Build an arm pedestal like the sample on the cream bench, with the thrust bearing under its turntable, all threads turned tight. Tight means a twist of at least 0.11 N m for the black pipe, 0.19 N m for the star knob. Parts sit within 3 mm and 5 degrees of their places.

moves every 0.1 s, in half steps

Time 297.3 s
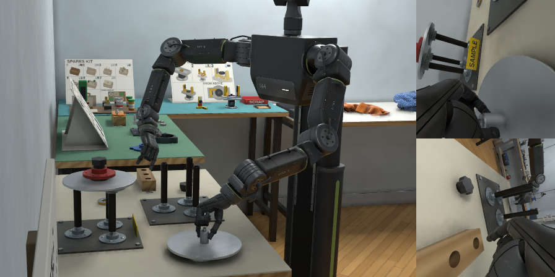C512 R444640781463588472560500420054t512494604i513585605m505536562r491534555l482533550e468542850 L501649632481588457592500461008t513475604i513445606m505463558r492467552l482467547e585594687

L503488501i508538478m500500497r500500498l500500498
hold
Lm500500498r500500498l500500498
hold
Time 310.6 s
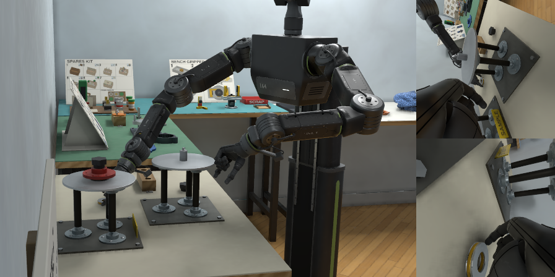C512 R418657727443582502495500400039t513505604i513576605m505536562r491534555l482533550e475574798 L512615655449582474545500411036t512494604i513428605m505463562r492466556l482467550e613569667

Rt500505500i500495500
hold
Rt501504500i500496500
Rt501504500i500495500
Rt501499500
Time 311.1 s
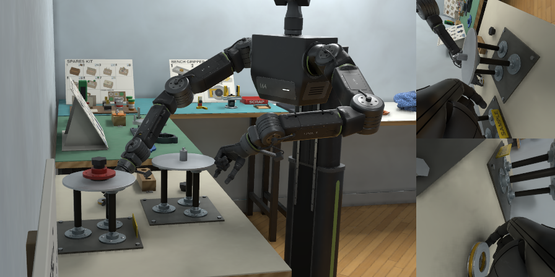C512 R418657727443582502495500400032t512508604i513570605m505536562r491534555l482533550e475574798 L512615655449582474545500411036t512494604i513428605m505463562r492466556l482467550e613569667

Rt500503500i500497500
Rt501508500i501493500m500500499r500500498l501500499
Rt501514499i501489499m500500497l501500498
Rr500500498
Rt501513499i501487499m500500497r500500498l501500498
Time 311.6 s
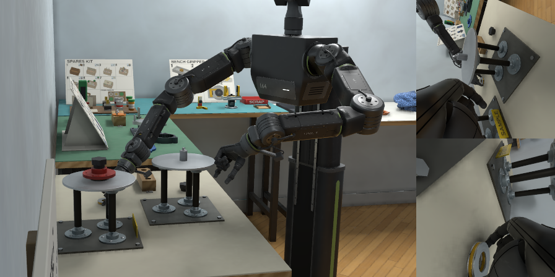C512 R418657727443582502495500400030t512510604i513570605m505536559r491534554l482533548e475574798 L512615655449582474545500411036t512494604i513428605m505463562r492466556l482467550e613569667

Rm500500497r500500498l501500498
Rr500500498
Rm500500497r500500498l500500498
R502488504
R503466503500498500500m500500498r500500498l500500498
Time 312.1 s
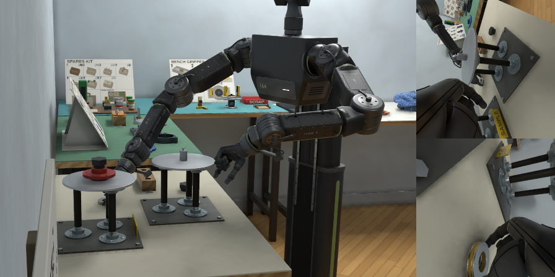C512 R418657727443582502495500400030t512510605i513569605m505536555r492534551l482533545e475574798 L512615655449582474545500411036t512494604i513428605m505463562r492466556l482467550e613569667

R507436501500494500500
R515410500500488500500m500501498r500501498l500501499
R529392501500484500500
R543386499499482498500
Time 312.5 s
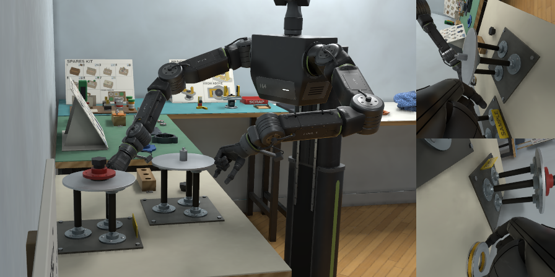C512 R420641726442581498502499400031t512510605i513569606m505537553r492535549l482534544e468563805 L512615655449582474545500411036t512494604i513428605m505463562r492466556l482467550e613569667

R557386496501480497500
R568392491501480497500r500501499l500501499
R577398487502480499500
R585404486500480500500
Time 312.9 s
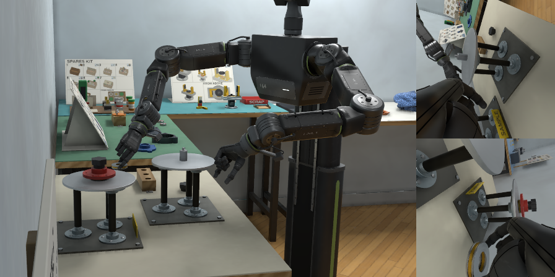C512 R432623724443582492514500401031t512510605i513569606m505537553r492535548l482535543e463547812 L512615655449582474545500411036t512494604i513428605m505463562r492466556l482467550e613569667

R592410486500480500500
R597416483501480497500
R603422483501480497500e501436497
R607428481501480497500e504444488
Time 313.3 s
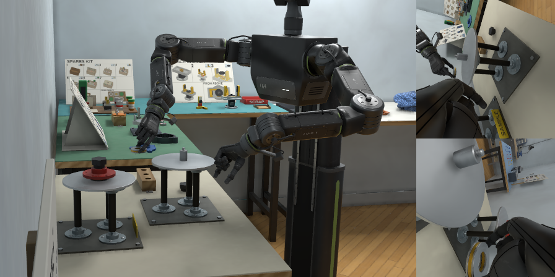C512 R448609721444582485525500403031t512510605i513569606m505537553r492536548l482535543e463537815 L512615656449582474545500411036t512494604i513428605m505463562r492466556l482467550e613569667

R611436480500480500500e505454485
R613444479500482500500e505462481
R613454479500482500500
R609466481500482500500
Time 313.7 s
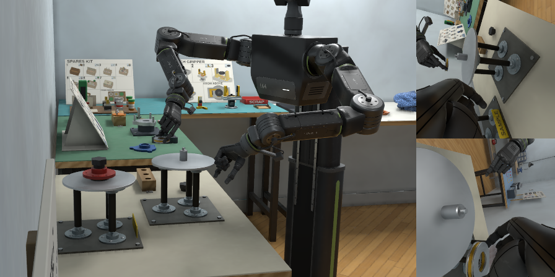C512 R467600716446582479536500407031t512510605i513569606m505537553r492536548l482535543e463530812 L512615655449582474545500411036t512494604i513428605m505463562r492466556l482467550e613569667

R599482483499484498500 L501500502
R585498486499486498500
R565514490499488498500
R543526495500490500500
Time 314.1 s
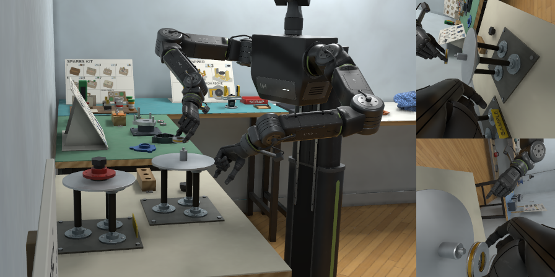C512 R481600713448582475543500410031t512510605i513569606m505537553r492536548l482535543e464531807 L512615655449582474545500411036t512494604i513428605m505463562r492466556l482467550e613569667

R525528498
R512518502500496500500
hold
hold
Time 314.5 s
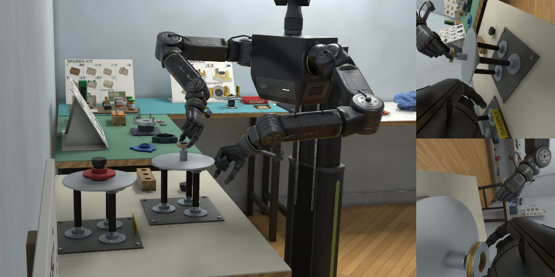C512 R483603713449582474545500411031t512510605i513569606m505537553r492536548l482535543e464534805 L512615655449582474545500411036t512494604i513428605m505463562r492466556l482467550e613569667

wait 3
R499498503
hold
R499498503
hold
hold
R499500503
R499504503
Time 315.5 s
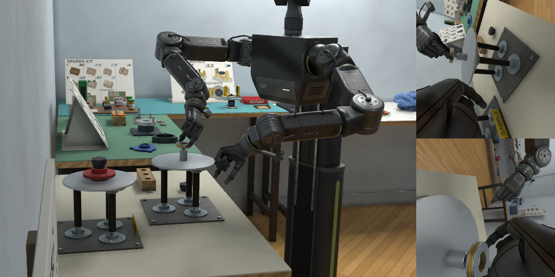C512 R483603713449582474545500411031t512510605i513569606m505537553r492536548l482535543e464534805 L512615655449582474545500411036t512494604i513428605m505463562r492466556l482467550e613569667

R498508505
R500512504
R500512504
R501512502
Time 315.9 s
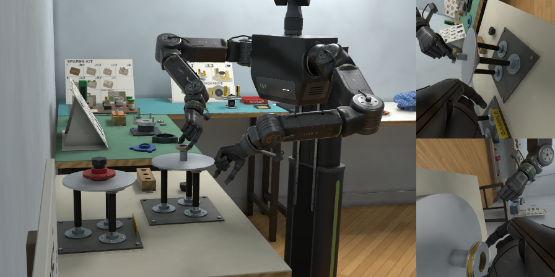C512 R483606713449582474545500411031t512510605i513569606m505537553r492536548l482535543e464536805 L512615655449582474545500411036t512494604i513428605m505463562r492466556l482467550e613569667

R501512502
R502512504
R502512504
R502512504e501502493
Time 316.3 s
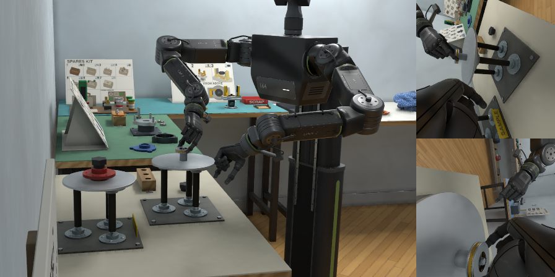C512 R483608713449582474545500411031t512510605i513569606m505537553r492536548l482535543e464538805 L512615655449582474545500411036t512494604i513428605m505463562r492466556l482467550e613569667

R501512502e501504493
R501510502
R502512504
R500512504
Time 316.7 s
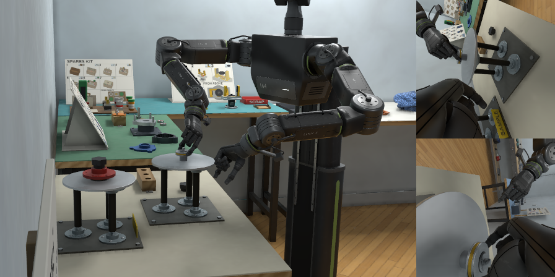C512 R483610713449582474545500411031t512510605i513569606m505537553r492536548l482535543e464539804 L512615655449582474545500411036t512494604i513428605m505463562r492466556l482467550e613569667

R499512503
R501512502
R502512504
R502512504
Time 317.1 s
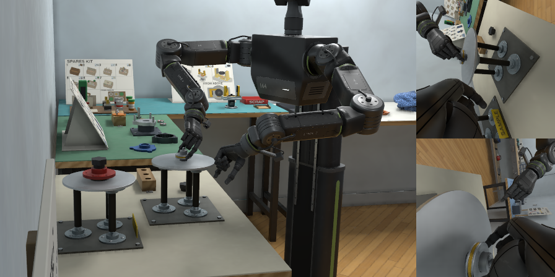C512 R483613713449582474545500411031t513510605i513569606m505537553r492536548l482535543e464541804 L512615655449582474545500411036t512494604i513428605m505463562r492466556l482467550e613569667

R501510502
R501510502
R502510504
hold
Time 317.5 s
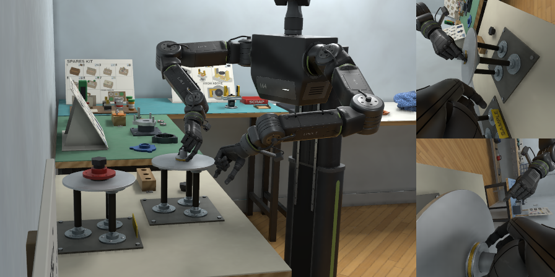C512 R483615713449582474545500411031t513510605i513569606m505537553r492536548l482535543e464543804 L512615655449582474545500411036t512494604i513428605m505463562r492466556l482467550e613569667

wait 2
Rt500509499i500492499
R501492502t500502500i500498500
R501472502t500499500i500501500
R499448503t500499500i500501500
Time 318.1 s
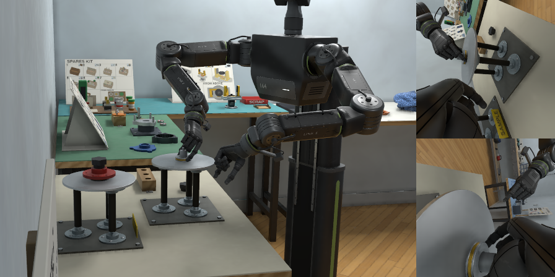C512 R483614713449582474545500411032t513509605i513570606m505537553r492536548l482535543e464542804 L512615655449582474545500411036t512494604i513428605m505463562r492466556l482467550e613569667

R500434504t500498500i500502500
R496432506500502500500t500493500i500506500m500499504r500500501l500500502
R483446516500506500500t500491500i500509500m500500505r500497503l500499503e500450515
R466464527500510500500m500500505r500499505l500498505
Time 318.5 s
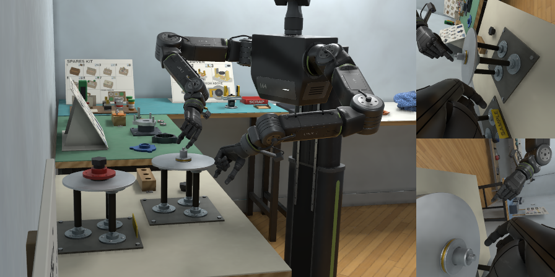C512 R482603714449582474544500410041t512503605i513576606m505537556r492535549l482534545e464533806 L512615655449582474545500411036t512494604i513428605m505463562r492466556l482467550e613569667

R440486544500514500500m500500505
R421504559500516500500m500500504r500500503l500500502
R406522572500520500500m500500503r500500502l501500501
R400532576500520500500r500500502l501500501
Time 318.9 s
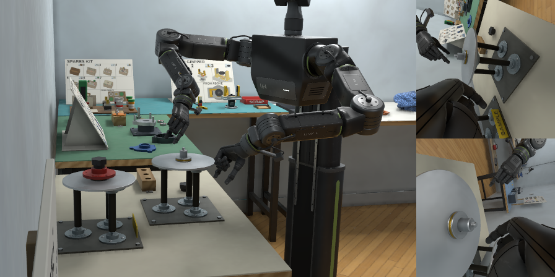C512 R469602723447582479536499407046t513499605i513580605m505537561r492534554l482533548e463532817 L512615655449582474545500411036t512494604i513428605m505463562r492466556l482467550e613569667

R400540576500522500500r500500502
R400544576500522500500l500500501e501522565
R401548574500522500500l500500501
R403550573500522500500
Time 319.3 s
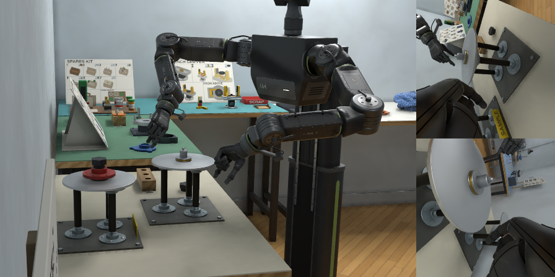C512 R452610736445582486524499403046t513499605i513580605m505537562r492534555l482533550e463537829 L512615655449582474545500411036t512494604i513428605m505463562r492466556l482467550e613569667

R403552573501522502500
R404554572501522502500
R404556572501522502500
R406556572500522500500
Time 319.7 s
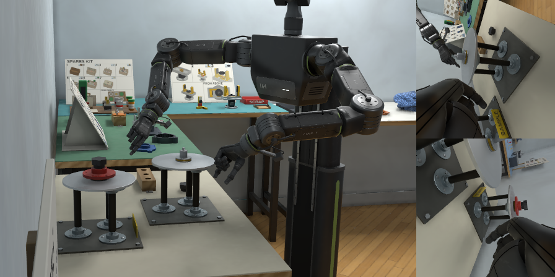C512 R435619748443582493511499401046t513499605i513580605m505537562r492534556l482533550e464542837 L512615655449582474545500411036t512494604i513428605m505463562r492466556l482467550e613569667

R406558572500522500500
R406560570500522500500
R407562569501522502500
R409564568501522502500
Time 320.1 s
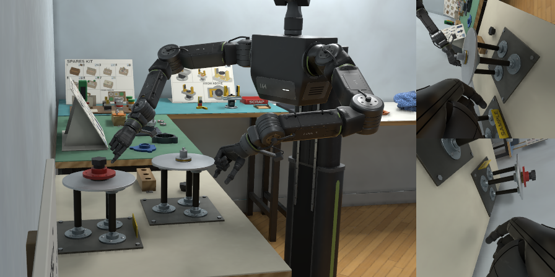C512 R418630761443582501498500400046t513499605i513580605m505537562r492534556l482533550e465549839 L512615655449582474545500411036t512494604i513428605m505463562r492466556l482467550e613569667

R411564567501522502500
R416564563500522500500
R424562556500520500500
R436558548501518502500
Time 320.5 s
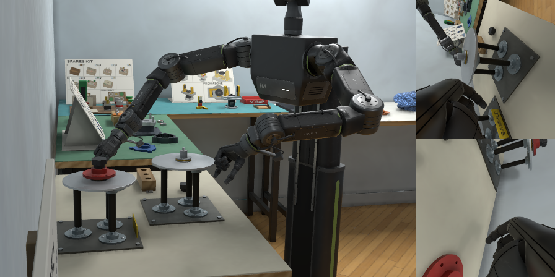C512 R403642772444583508485500401046t513499605i513580605m505537562r492534556l482533550e466557837 L512615656449582474545500411036t512494604i513428605m505463562r492466556l482467550e613569667

R450552536499514503500
R466546527499512503500
R480530515
R493514505
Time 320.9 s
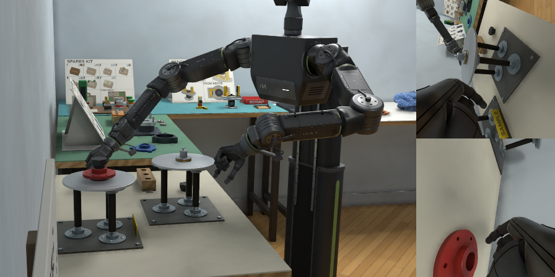C512 R395650778444582512478500402046t513499605i513580605m505537562r492534556l482533550e468566832 L512615655449582474545500411036t512494604i513428605m505463562r492466556l482467550e613569667

hold
hold
hold
hold
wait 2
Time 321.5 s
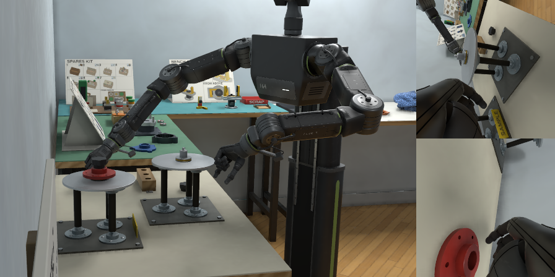C512 R395651778444582513477500403046t513499605i513580605m505537562r492534556l482533550e468566832 L512615655449582474545500411036t512494604i513428605m505463562r492466556l482467550e613569667

R504498500
hold
hold
R503500501
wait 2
R503498501
R503502501t500504500i500496500
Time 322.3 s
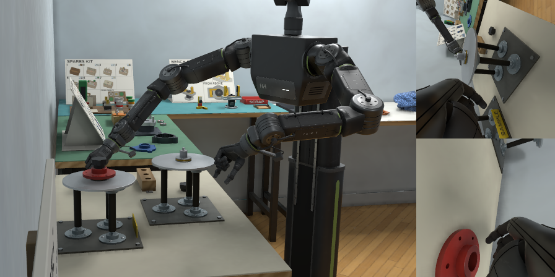C512 R395651777444582513478500403046t513499605i513580605m505537562r492534556l482533550e468567832 L512615655449582474545500411036t512494604i513428605m505463562r492466556l482467550e613569667

R501510502
R501518502t500504500i500496500
R501520502t500504500i500496500
R502518504i500496500
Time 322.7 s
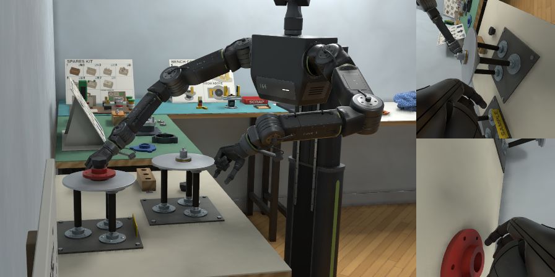C512 R395653777444582512478499403039t513504605i513574606m505537562r492534556l482533550e469569830 L512615655449582474545500411036t512494604i513428605m505463562r492466556l482467550e613569667

R503516503t500503500i500496500
R503510501500500500500t500503500i500496500
Rt500503500i500496500
Rt501503500i500495500
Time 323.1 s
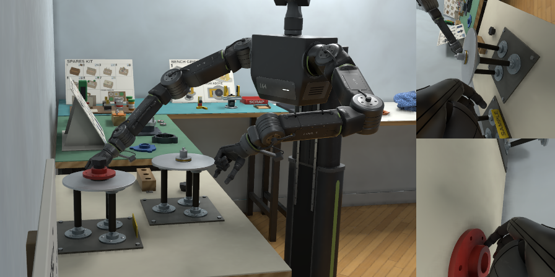C512 R395655778444582513478500403034t512507605i513570605m505537562r492534556l482533550e470571829 L512615655449582474545500411036t512494604i513428605m505463562r492466556l482467550e613569667

Rt501504500
Rt501504500i500495500
Rt501504500i500495500
Rt501504500i500495500
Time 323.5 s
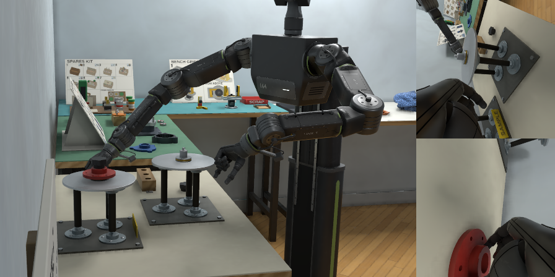C512 R395655778444582513478500403028t511510604i512566605m505537562r492534556l482533550e470571829 L512615655449582474545500411036t512494604i513428605m505463562r492466556l482467550e613569667

Rt501505500i501495500
Ri501497500
Rt501505500i501499500
Rt502507499i502491499r500500499
Rt502516497i502482496m500500497r500500497l500500498
Rt502522495i503475493
Ri503477494l501500498
Rt503523495i504476494m500500497r500500498l501501498
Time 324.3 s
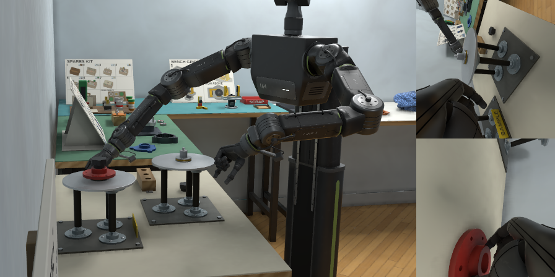C512 R395656778444582513478500403023t511514604i512563605m505537559r492534553l482533548e470571829 L512615655449582474545500411036t512494604i513428605m505463562r492466556l482467550e613569667

Rr500500498
R503498503m500500497r500500498l500500498
R504484500
R509466496500496500500m500500498r500500498l500500498
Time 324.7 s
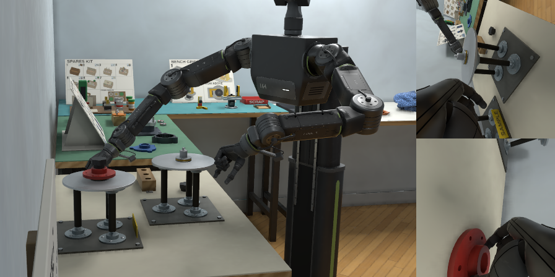C512 R395655778444582513477500403024t512513604i513563605m505537556r492534551l482533546e470570829 L512615655449582474545500411036t512494604i513428605m505463562r492466556l482467550e613569667

R528444484500492500500t502520496i502480495m500500498r500500498
R548428469500488500500t502523495i502478494m500500498r500501498l500501498
R570418456500482500500t502524494i502477493m500501498e482424534
R584414446500480500500
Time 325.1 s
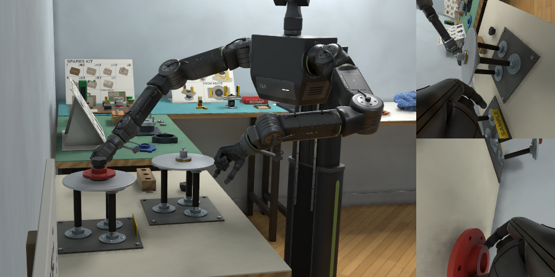C512 R402644773443582509484500401024t512513604i513563605m505537553r492534548l482534544e467561836 L512615656449582474545500411036t512494604i513428605m505463562r492466556l482467550e613569667

R592414440499478498500r499501499l500501499
R595416437499478498500
R597418436499478498500
R597420436502478499500
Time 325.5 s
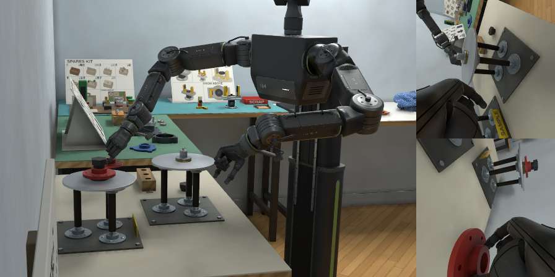C512 R417630761442582501496499400024t512514604i513563605m505538553r491535547l482535543e465549840 L512615655449582474545500411036t512494604i513428605m505463562r492466556l482467550e613569667

R598424433502478499500
R599424431500478500500
R601426430499478498500e490452472
R602428432499478498500e494450464
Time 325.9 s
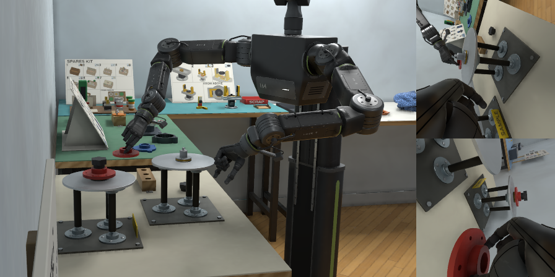C512 R434617749443582495509500400024t512514604i513563605m505538553r491535547l482535543e464541838 L512615655449582474545500411036t512494604i513428605m505463562r492466556l482467550e613569667

R603430431500478500500
R603432431500478500500
R604434428500476500500
R604438428500476500500
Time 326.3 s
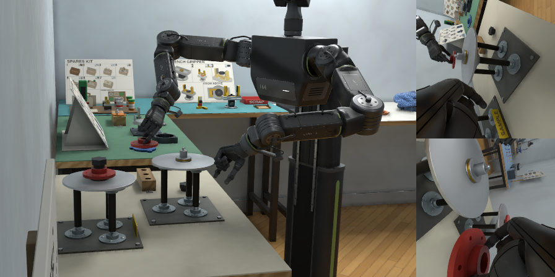C512 R451606737444582487522500402024t512514604i513563605m505538553r491535547l482535543e463533830 L512615655449582474545500411036t512494604i513428605m505463562r492466556l482467550e613569667

R606442427500478500500e501458424
R606448427499478498500
R604458428499480498500
R598472433500480500500
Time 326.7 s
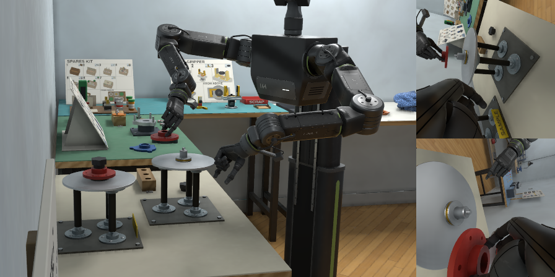C512 R469597723446582480534500406024t512514604i513563605m505538553r491535547l482535543e463527818 L512615655449582474545500411036t512494604i513428605m505463562r492466556l482467550e613569667

R585492443500482500500
R570510454500486500500
R548526469499488498500
R530534483499490498500
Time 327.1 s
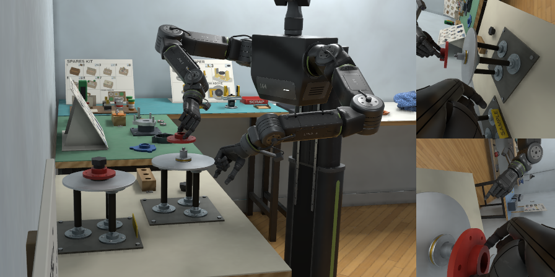C512 R482598714448582476543500410024t512514604i513563605m505538553r491535547l482535543e464528806 L512615655449582474545500411036t512494604i513428605m505463562r492466556l482467550e613569667

R514526496
R505514502
hold
hold
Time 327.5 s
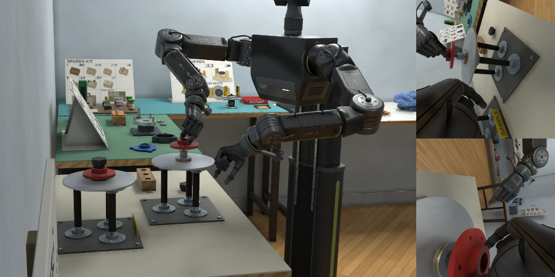C512 R483601713449582474545500411024t512514604i513563605m505538553r491535547l482535543e464531805 L512615655449582474545500411036t512494604i513428605m505463562r492466556l482467550e613569667

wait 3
R500498504
Re501494497
R500498504
R500498504
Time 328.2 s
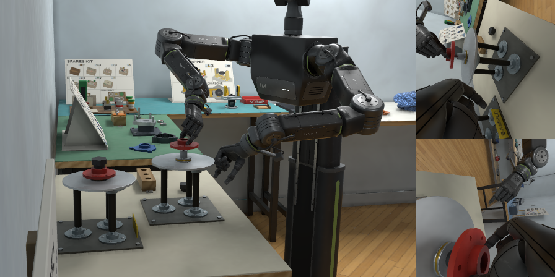C512 R483601713449582474545500411024t512514604i513563605m505538553r491535547l482535543e464531805 L512615655449582474545500411036t512494604i513428605m505463562r492466556l482467550e613569667

hold
hold
R500500504
R499504503
R499508503
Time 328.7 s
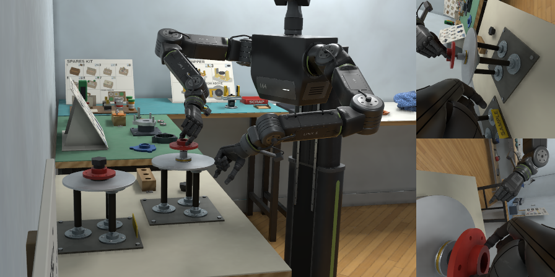C512 R483602713449582474545500411024t512514604i513563605m505538553r491535547l482535543e464531805 L512615655449582474545500411036t512494604i513428605m505463562r492466556l482467550e613569667

R499510503
R501510502
R501510502
R501510502
